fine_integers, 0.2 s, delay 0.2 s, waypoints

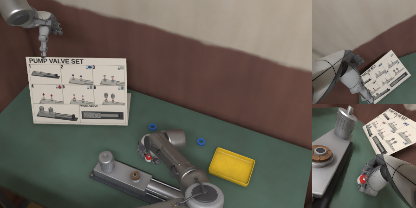R 580 -380 16, 0 0 -100, 53 85 0, 23, tips 15 29 134, 26 67 135, 7 69 135, -12 47 60. L 695 -45 480, 0 0 -100, -100 0 0, 104, tips 9 10 133, 25 -112 135, 6 -113 135, -11 -113 131. Camera -149 -529 1227, 64 10 -76, 15 -99 -1
57983,-37993,1586,-8603,-30194,-3,2273,1501,2877,13383,2567,6662,13546,699,6878,13514,-1154,4686,6009,69483,-4451,48023,-22215,22212,46,10370,877,991,13309,2492,-11246,13485,646,-11257,13531,-1140,-11328,13127

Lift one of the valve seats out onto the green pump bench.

57886,-38048,1258,-8664,-30145,88,2433,1497,2754,13380,2567,6766,13541,703,6980,13518,-1157,4693,6011,69506,-4450,48005,-22224,22201,29,10370,877,991,13309,2492,-11246,13485,646,-11257,13531,-1140,-11328,13127
